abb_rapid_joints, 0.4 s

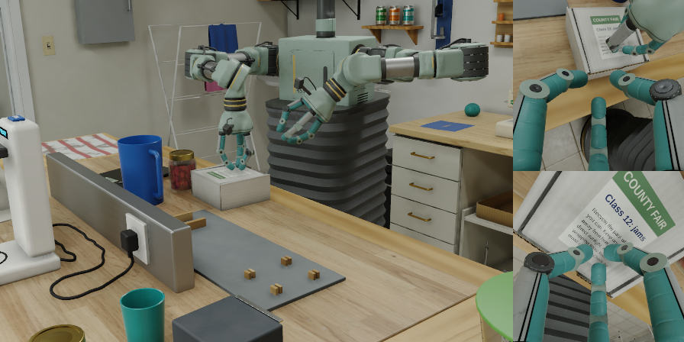R joints 94 2 -93 71 -120 107 -52, 542 48 88, 0 0 -100, -5 -100 0, 14, tips 0 -16 147, 13 8 147, -13 8 147. L joints 106 66 -104 125 -103 46 -39, 495 182 177, 45 -59 -67, -12 -79 61, 29, tips 0 22 147, 19 -11 147, -19 -11 146. Torso joints 396. Base. Camera 1695 1055 508, -74 -61 -28, -63 78 -3
T_ROB_R: MoveAbsJ [93.9,2.2,-93.5,70.7,-119.5,106.6,-52.4], vmax, fine, tool0;
T_ROB_R: g_MoveTo 14.4;
T_ROB_R: Set_thumb [0.0,-15.6,146.6];
T_ROB_R: Set_index [13.2,7.6,146.8];
T_ROB_R: Set_middle [-12.7,7.6,146.8];
T_ROB_L: MoveAbsJ [106.0,65.7,-104.2,124.7,-102.8,45.6,-38.6], vmax, fine, tool0;
T_ROB_L: g_MoveTo 28.5;
T_ROB_L: Set_thumb [0.0,22.4,147.1];
T_ROB_L: Set_index [19.0,-10.8,146.5];
T_ROB_L: Set_middle [-19.5,-11.1,146.3];
Set_torso [396.3];
Set_base [0.0,0.0,0.0];

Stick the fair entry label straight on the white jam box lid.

T_ROB_R: MoveAbsJ [92.3,2.2,-93.9,71.2,-120.1,105.3,-51.2], vmax, fine, tool0;
T_ROB_R: g_MoveTo 13.5;
T_ROB_R: Set_thumb [0.0,-15.3,146.8];
T_ROB_R: Set_index [13.7,7.4,146.7];
T_ROB_R: Set_middle [-12.4,7.6,146.7];
T_ROB_L: MoveAbsJ [106.1,66.1,-104.1,124.1,-101.5,46.0,-40.1], vmax, fine, tool0;
T_ROB_L: g_MoveTo 29.0;
T_ROB_L: Set_thumb [0.0,22.5,147.1];
T_ROB_L: Set_index [19.2,-10.8,146.5];
T_ROB_L: Set_middle [-19.3,-11.1,146.3];
Set_base [-0.1,-0.1,0.0];
